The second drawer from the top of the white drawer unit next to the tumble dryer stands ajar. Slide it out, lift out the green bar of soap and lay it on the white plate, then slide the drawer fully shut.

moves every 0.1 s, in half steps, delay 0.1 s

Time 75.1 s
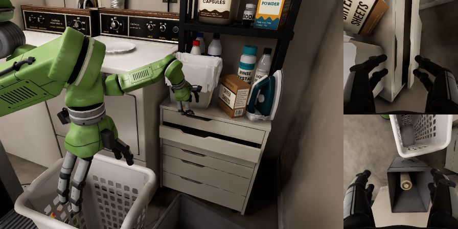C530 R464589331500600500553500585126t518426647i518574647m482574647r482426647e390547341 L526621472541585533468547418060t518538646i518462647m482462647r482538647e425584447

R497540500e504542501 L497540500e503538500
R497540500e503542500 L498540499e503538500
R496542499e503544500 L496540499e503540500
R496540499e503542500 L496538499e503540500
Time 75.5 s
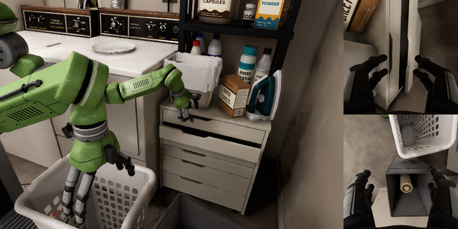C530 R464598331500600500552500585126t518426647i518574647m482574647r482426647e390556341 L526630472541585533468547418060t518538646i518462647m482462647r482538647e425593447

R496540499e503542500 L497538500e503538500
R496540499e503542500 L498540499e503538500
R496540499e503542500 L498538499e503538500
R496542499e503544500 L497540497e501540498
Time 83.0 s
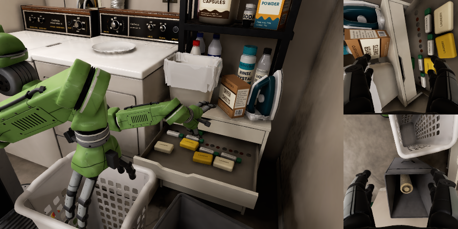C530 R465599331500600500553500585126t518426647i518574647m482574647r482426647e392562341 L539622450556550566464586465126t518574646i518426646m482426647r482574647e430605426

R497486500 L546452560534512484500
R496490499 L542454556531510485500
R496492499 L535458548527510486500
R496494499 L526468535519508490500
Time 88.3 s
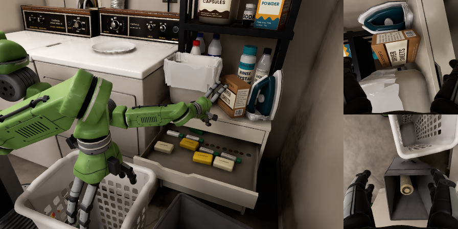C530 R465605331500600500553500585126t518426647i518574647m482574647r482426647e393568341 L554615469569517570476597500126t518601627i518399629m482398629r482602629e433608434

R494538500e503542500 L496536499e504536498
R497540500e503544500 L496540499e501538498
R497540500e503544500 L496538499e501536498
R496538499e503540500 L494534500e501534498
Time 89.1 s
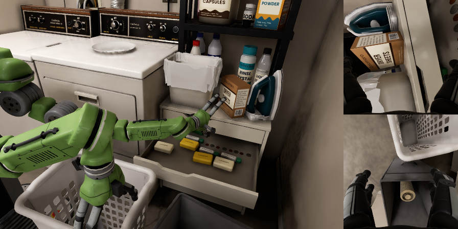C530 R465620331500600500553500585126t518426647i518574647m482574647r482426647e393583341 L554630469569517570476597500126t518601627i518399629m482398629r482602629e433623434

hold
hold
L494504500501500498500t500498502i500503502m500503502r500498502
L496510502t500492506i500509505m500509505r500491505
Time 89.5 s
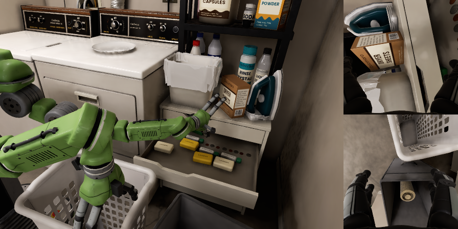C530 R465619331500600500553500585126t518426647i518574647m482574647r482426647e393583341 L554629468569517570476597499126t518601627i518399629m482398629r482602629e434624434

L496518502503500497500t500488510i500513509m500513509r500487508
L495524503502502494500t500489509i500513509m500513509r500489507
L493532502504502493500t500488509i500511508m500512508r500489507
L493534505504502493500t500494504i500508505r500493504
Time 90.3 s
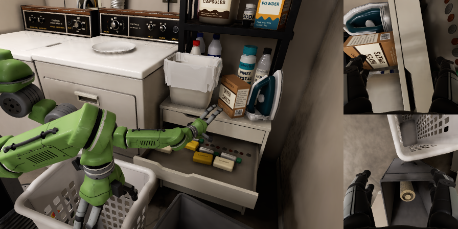C530 R465619331500600500553500585126t518426647i518574647m482574647r482426647e393583341 L553640470572509569484599503126t518582642i518419642m482418642r482583641e431632435

L498518514505502491500t500499500i500500501m500501500r500498500
L498516514504502493500t500501500r500501500
L500510516504502493500r500504499
L500506516504502493500i500498499
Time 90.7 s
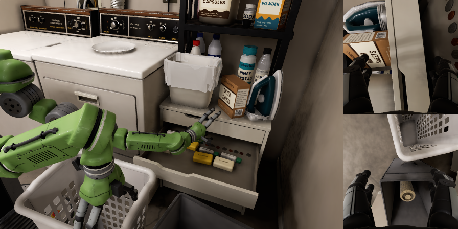C530 R465620331500600500553500585126t518426647i518574647m482574647r482426647e393583341 L554645473573503568490599506126t518580643i518421644m482422644r482579643e431632437

L497502513502502494500
L496500507501502496500
hold
L494496500
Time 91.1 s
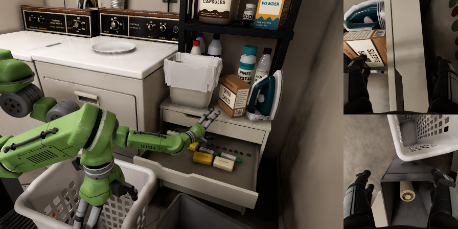C530 R465620331500600500553500585126t518426647i518574647m482574647r482426647e393583341 L555647476574499567494599508126t518581643i518420643m482420643r482581643e433629438

hold
hold
L492496504
L489498509501500498500
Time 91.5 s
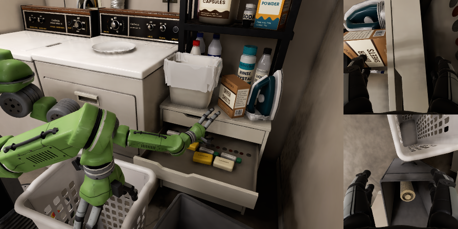C530 R465620331500600500553500585126t518426647i518574647m482574647r482426647e393583341 L555647476574498567495600508126t518581643i518419643m482420643r482581643e433628438

L487500518503500497500
L487498525504498495500
L484500528505498494500
L483500530505498494500
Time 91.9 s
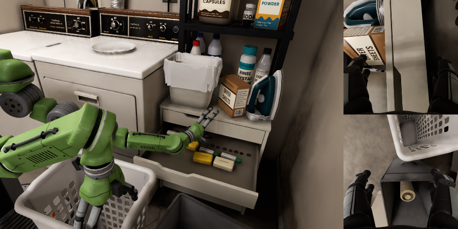C530 R465620331500600500552500585126t518426647i518574647m482574647r482426647e393583341 L554647480574496567496599510126t518581643i518419643m482420643r482581643e431633440

L483500530505498494500
L485500530505498494500
L485500527502498494500
L486500522502498494500
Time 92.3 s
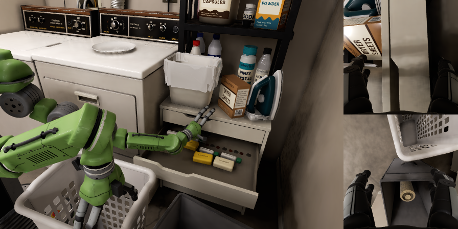C530 R465620331500600500553500585126t518426647i518574647m482574647r482426647e393583341 L551648486573491568500599513126t518581643i518419643m482420643r482581643e430637443

L487500518
L489500517503500497500
L488500514503500497500
L491498511
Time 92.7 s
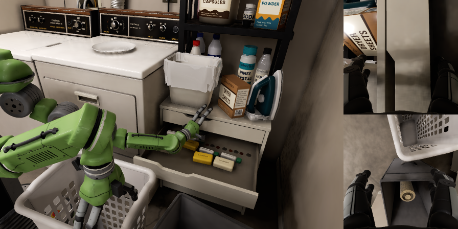C530 R465620331500600500553500585126t518426647i518574647m482574647r482426647e393583341 L549649490572488568503599515126t518581643i518419643m482420643r482581643e429639445

L494498508
L493498505501500498500
hold
Lt500501499i500499499m500498499r500501499
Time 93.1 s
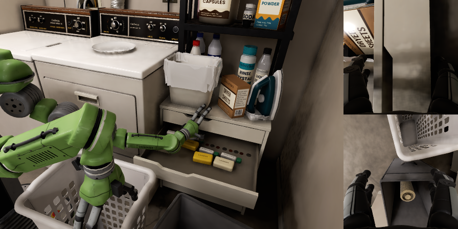C530 R465620331500600500553500585126t518426647i518574647m482574647r482426647e393583341 L549649492572486568504599516126t518581643i518419643m482420643r482581643e428639446

Lt500503498i500497498m500497498r500503498
L497498500m500497498
L499500502499500502500
hold
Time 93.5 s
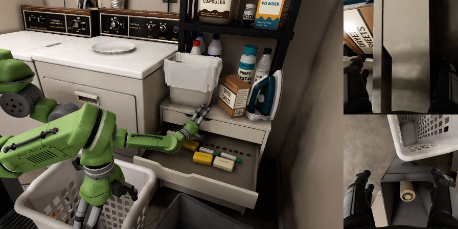C530 R465620331500600500553500585126t518426647i518574647m482574647r482426647e393583341 L549649492572486568504599516126t518583641i518417642m482418641r482583642e429639446

hold
L494498500
Lr500501499
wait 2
Lt500503498i500497498m500497498r500506496
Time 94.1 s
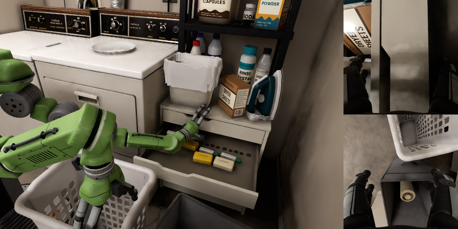C530 R465620331500600500553500585126t518426647i518574647m482574647r482426647e393583341 L549650493572487568503599515126t518584641i518417641m482417641r482582642e429638447

Lt500506495i500493495m500493495r500511492
Lr500512492
Lm500496497r500513491
Lr500513492
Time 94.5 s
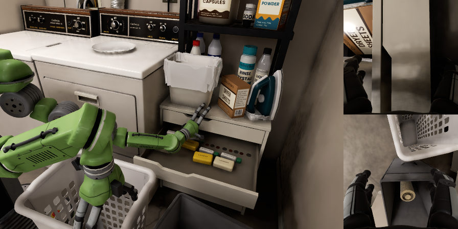C530 R465619331500600500552500585126t518426647i518574647m482574647r482426647e393583341 L549649493572486568504599516126t518589637i518411637m482411637r482584639e429638447

Lr500513492
Lr500513491
L495504496496500502500r500514491
L496504492492498504500r500514491
L499502486487496502500r500515490
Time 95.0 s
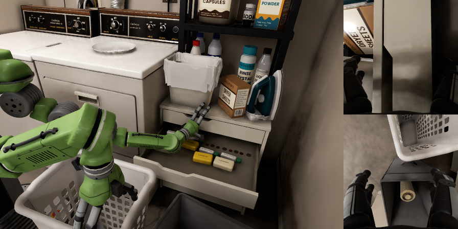C530 R465620331500600500552500585126t518426647i518574647m482574647r482426647e393583341 L549649493572486568504599515126t518590636i518410636m482410636r482586638e429638447

L500502479483496501500
L500502472480496502500r500515490
L499502470479494500500r500516489
L499500473480494499500
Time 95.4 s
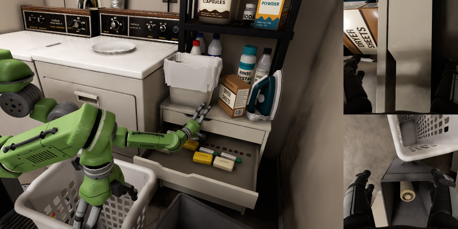C530 R465620331500600500552500585126t518426647i518574647m482574647r482426647e393583341 L550648489570494571503600506126t518590636i518410636m482410636r482587638e430636444

L499490476484496497500r500498501
L496492483488498498500r500494503
L495492490493498499500r500494504
L495494496r500496503
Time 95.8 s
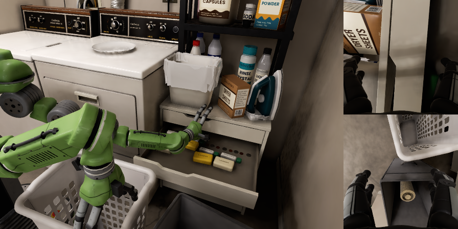C530 R465619331500600500553500585126t518426647i518574647m482574647r482426647e393583341 L550649485568502573503600495126t518590636i518410636m482410636r482594633e432632441

L494496498498500499500
hold
L496496499
hold
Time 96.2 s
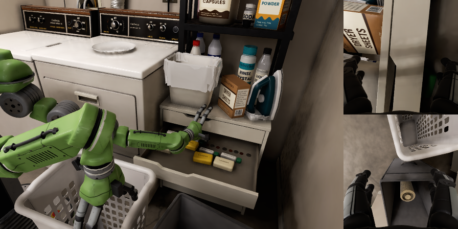C530 R465620331500600500552500585126t518426647i518574647m482574647r482426647e393583341 L550649484568503574504600493126t518590636i518410636m482410636r482591636e432632440

hold
L493496502502500501500i500503501r500497501
L490494505t500496502i500510505m500507504r500490505
L488492508503498503500t500499501i500503502m500501501r500497502
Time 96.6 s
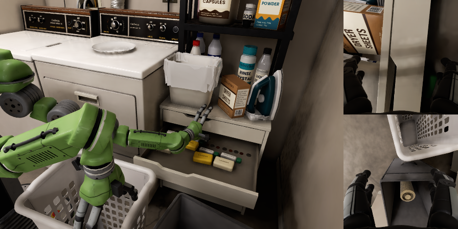C530 R465620331500600500552500585126t518426647i518574647m482574647r482426647e393583341 L550649484568502574504600493126t518590636i518410637m482410636r482590637e432631441

L487490512506498505500t500497503i500502502m500503503r500498502
L487492515512498508500i500501502m500502503r500499502
L486500517518500507500t500496503i500503502m500505503r500497502
L489504517522502505500t500495503i500505503m500507504r500495503
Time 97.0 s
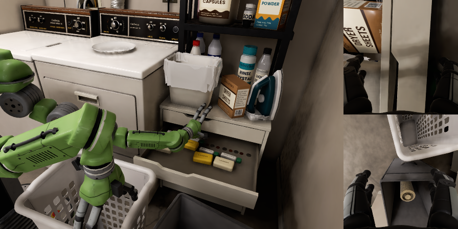C530 R465620331500600500553500585126t518426647i518574647m482574647r482426647e393583341 L549648487567502575500600498126t518587639i518415640m482413639r482585640e430635442

L491506516522502505500t500495503i500505503m500507503r500495503
L494504516519502503500t500496503m500504503
L496504515517504501500t500497502r500497502
L497502510514504502500t500499500i500504501m500502501r500496501
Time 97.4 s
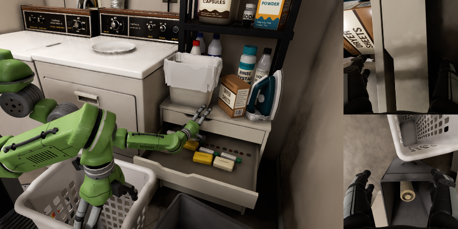C530 R465620331500600500553500585126t518426647i518574647m482574647r482426647e393583341 L548649490568493573496599513126t518581642i518420643m482421643r482580643e430637444

L498504509510504503500t500488504i500520507m500519506r500480507
L499498507507504504500t500498501i500503501m500505502r500497501
L496498505i500495499m500496499r500505499
Lt500505499
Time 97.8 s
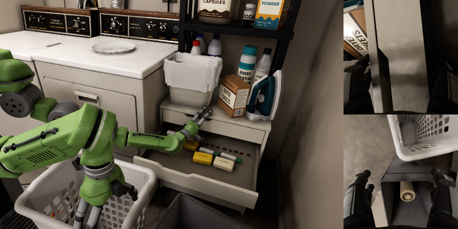C530 R465620331500600500553500585126t518426647i518574647m482574647r482426647e393583341 L549650493570489571494598521126t518574645i518432648m482431647r482568648e430636446

Lr500506498
Lm500498499
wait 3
L494496500t500502499i500498499m500498499r500502499
L493496502497498497500t500500499i500500499m500499499r500500499
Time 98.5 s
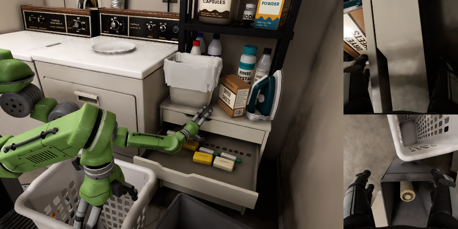C530 R465620331500600500552500585126t518426647i518574647m482574647r482426647e393583341 L549651493570489570494598521126t518579644i518422645m482422644r482579644e430636446

L493496502495498496500t500505496i500494496m500494496r500506496
L493494502494498495500t500500499i500499499m500499499r500501499
L492498504493498496500t500505497i500494497m500495497r500506497
L492498504493498496500t500502499i500498499m500498499r500504498
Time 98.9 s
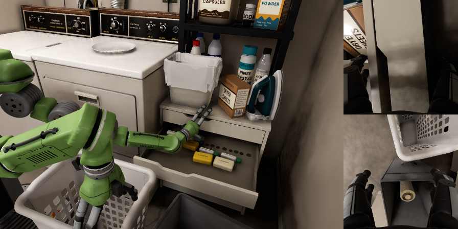C530 R465620331500600500552500585126t518426647i518574647m482574647r482426647e393583341 L548650493569489571496598518126t518582642i518418642m482418642r482580643e431635446

L492498504494498495500t500507495i500493495m500493495r500510493
L493498502495498496500t500501499i500499499m500499499r500507495
L493500502t500505497i500495496m500495496r500514491
L493502499496500499500t500506495i500493495m500493495r500519487
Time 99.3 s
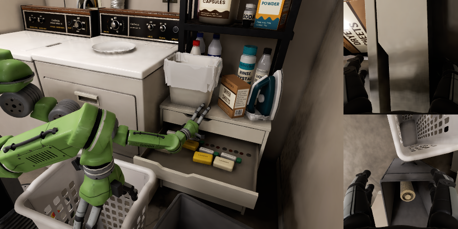C530 R465619331500600500553500585126t518426647i518574647m482574647r482426647e393583341 L548650494568490573499599514126t518587638i518414639m482414639r482581641e431633446

Lr500521486
Lr500522485
Lr500522484
Lt500501500r500523483
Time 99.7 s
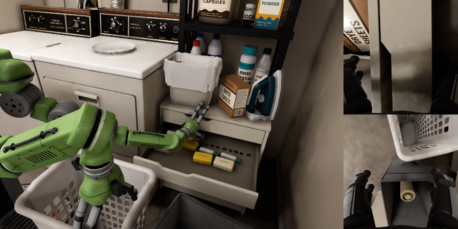C530 R465619331500600500552500585126t518426647i518574647m482574647r482426647e393583341 L548649495568490573500599513126t518592634i518408635m482408635r482584639e431635446

Lr500523482
Lr500524481
L495514496r500525481
L497514495r500525480
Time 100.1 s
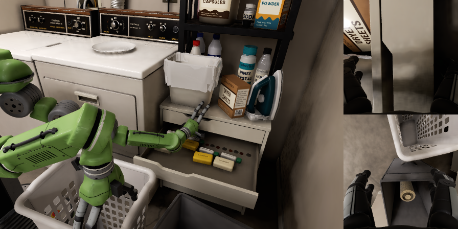C530 R465619331500600500552500585126t518426647i518574647m482574647r482426647e393583341 L548649495568489573501599514126t518593634i518407634m482407634r482587637e431635446

L498516490496502502500r500525479
L501512490496504499500r500527474
L503510490494504498500r500529471
L503510490493504499500r500530469e517468496
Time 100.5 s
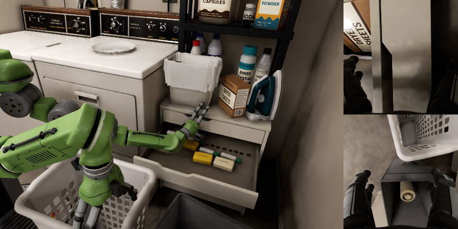C530 R465619331500600501552500585126t518426647i518574647m482574647r482426647e393583341 L547649493568489572501599515126t518593634i518407634m482407634r482585642e431634446

L503510490r500527471e514468496
R499500502 L502512491493504499500r500524474e504492495
R499500502 L501512493r500521476e495512496
Lr500518477e494514498
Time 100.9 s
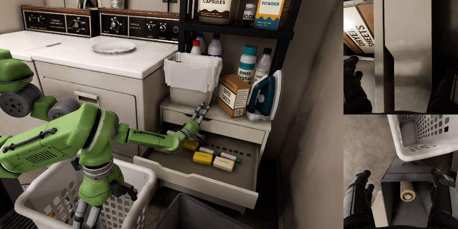C530 R465619331500600501553500585126t518426647i518574647m482574647r482426647e393583341 L548648492569488571502599515126t518593634i518407634m482407634r482587641e432630445

Lr500517478
L498512499r500517478
Lr500518477
Lr500518477
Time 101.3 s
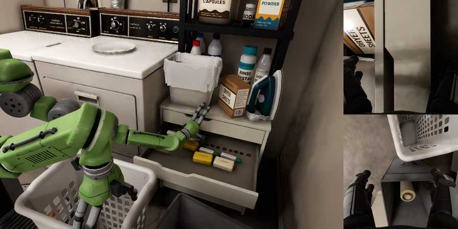C530 R465619331500600501553500585126t518426647i518574647m482574647r482426647e393583341 L549649491570488571502599514126t518593634i518407634m482407634r482586642e432631445

L497510497r500518477
R498500499 Lr500518477
Lr500518477
Lr500518477
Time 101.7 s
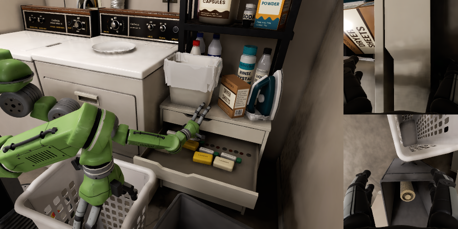C530 R465619331500600500552500585126t518426647i518574647m482574647r482426647e393583341 L549649491569488571502599514126t518593634i518407634m482407634r482586642e432631445

L498510499r500518477
Lr500518477e498504499
Lr500518477
Lr500518477
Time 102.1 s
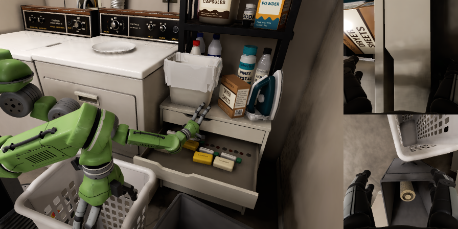C530 R465619331500600501552500585126t518426647i518574647m482574647r482426647e393583341 L549649491570489571502599514126t518593634i518407634m482407634r482586642e432631445

Lr500518477
Lr500518477
Lr500518477e504488498
L498510496493502499500r500518477e510476498
